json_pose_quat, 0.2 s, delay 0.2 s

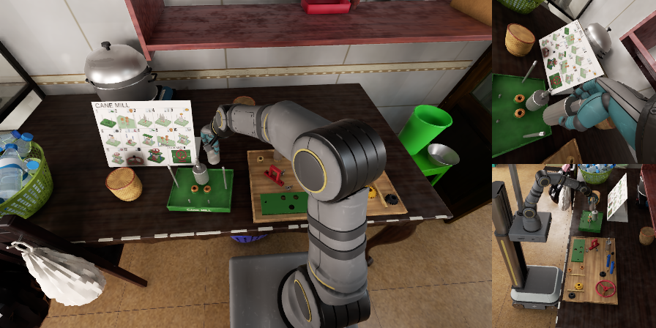R 506 233 1011, 0 0 -100, 80 60 0, 35, tips 14 16 105, 19 63 105, 3 63 106. Base. Camera 15 154 1543, 61 -4 -79, -7 -100 0
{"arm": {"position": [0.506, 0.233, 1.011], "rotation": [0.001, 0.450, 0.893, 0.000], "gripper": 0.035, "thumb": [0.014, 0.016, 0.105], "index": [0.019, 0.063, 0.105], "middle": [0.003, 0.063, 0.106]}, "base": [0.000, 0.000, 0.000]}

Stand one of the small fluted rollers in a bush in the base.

{"arm": {"position": [0.478, 0.323, 0.949], "rotation": [0.002, 0.356, 0.934, 0.000], "gripper": 0.020, "thumb": [0.016, 0.043, 0.096], "index": [0.018, 0.045, 0.100], "middle": [0.004, 0.053, 0.103]}}
